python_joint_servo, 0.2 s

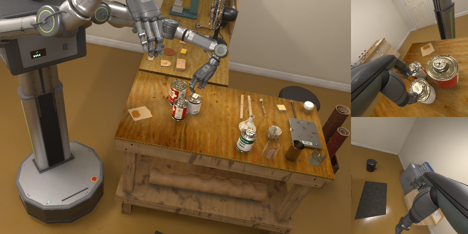R joints 118 -2 41 11 -116 34, 687 132 1679, 0 0 -100, 100 0 0, 114, tips 18 -13 147, 25 124 148, 5 125 149, -15 125 145, -33 123 122. L joints 10 69 60 103 -100 -107, 430 712 1061, 0 -1 -100, -9 100 -1, 54, tips 18 -21 148, 28 -92 149, 7 -93 149, -12 -48 79, -25 -47 71. Torso joints 936. Camera 1425 -419 2250, -51 51 -70, 60 79 14
right.servo_j([2.058, -0.032, 0.711, 0.187, -2.025, 0.599])
right.gripper.move(0.114)
right.move_thumb(0.018, -0.013, 0.147)
right.move_index(0.025, 0.124, 0.148)
right.move_middle(0.005, 0.125, 0.149)
right.move_ring(-0.015, 0.125, 0.145)
right.move_little(-0.033, 0.123, 0.122)
left.servo_j([0.168, 1.196, 1.053, 1.789, -1.740, -1.870])
left.gripper.move(0.054)
left.move_thumb(0.018, -0.021, 0.148)
left.move_index(0.028, -0.092, 0.149)
left.move_middle(0.007, -0.093, 0.149)
left.move_ring(-0.012, -0.048, 0.079)
left.move_little(-0.025, -0.047, 0.071)
torso.move(0.936)

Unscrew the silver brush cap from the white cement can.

right.servo_j([2.059, -0.033, 0.710, 0.187, -2.024, 0.599])
left.servo_j([0.182, 1.129, 0.990, 1.710, -1.715, -1.924])
left.gripper.move(0.052)
left.move_thumb(0.018, -0.020, 0.148)
left.move_middle(0.007, -0.092, 0.149)
left.move_ring(-0.012, -0.048, 0.078)
left.move_little(-0.024, -0.047, 0.071)
